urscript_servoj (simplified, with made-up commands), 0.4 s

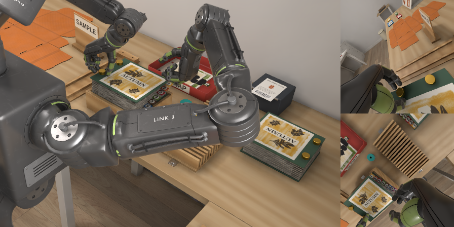R joints 119 56 -100 102 127 -83 133, 433 -158 1021, -6 89 -46, 3 -46 -89, 21, tips 15 29 124, 24 64 125, 6 65 125, -10 40 66, -21 39 60. L joints 121 4 -119 90 117 -104 170, 424 74 914, 0 0 -100, 14 -99 0, 27, tips 15 -26 124, 24 -68 125, 6 -68 125, -10 -40 66, -21 -39 59. Torso joints 300. Base. Camera -381 -716 1632, 66 43 -62, 59 -80 7
right: servoj([2.0722, 0.9845, -1.7507, 1.7779, 2.2176, -1.4476, 2.3165])
right: rq_move(200)
right: set_thumb([0.015, 0.029, 0.124])
right: set_index([0.024, 0.064, 0.125])
right: set_middle([0.006, 0.065, 0.125])
right: set_ring([-0.010, 0.040, 0.066])
right: set_little([-0.021, 0.039, 0.060])
left: servoj([2.1112, 0.0742, -2.0790, 1.5770, 2.0436, -1.8070, 2.9602])
left: rq_move(183)
left: set_thumb([0.015, -0.026, 0.124])
left: set_index([0.024, -0.068, 0.125])
left: set_middle([0.006, -0.068, 0.125])
left: set_ring([-0.010, -0.040, 0.066])
left: set_little([-0.021, -0.039, 0.059])
set_torso([0.300])
set_base([0.000, 0.000, 0.0000])

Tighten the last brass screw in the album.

right: servoj([2.0693, 0.9863, -1.7522, 1.7807, 2.2153, -1.4438, 2.3153])
right: rq_move(201)
right: set_middle([0.007, 0.065, 0.125])
right: set_ring([-0.010, 0.040, 0.065])
left: servoj([2.1170, 0.0695, -2.0921, 1.5810, 2.0484, -1.7926, 2.9509])
left: rq_move(195)
left: set_thumb([0.015, -0.030, 0.124])
left: set_index([0.024, -0.064, 0.125])
left: set_middle([0.006, -0.064, 0.125])
set_torso([0.302])
set_base([0.000, 0.000, -0.0002])
